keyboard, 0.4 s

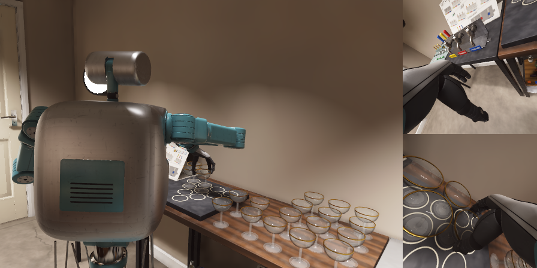R 22 430 1395, 4 100 -3, 89 -2 46, 78, tips 15 1 124, 22 93 126, 4 95 125. L -425 463 1235, 0 100 0, 3 0 -100, 88, tips 15 5 124, 21 -98 125, 4 -98 125. Base. Camera 555, 1 16 99, 100 -4 0

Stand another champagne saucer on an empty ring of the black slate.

R> z18 thumb 0 -10 0 index 0 8 0 middle 0 10 0
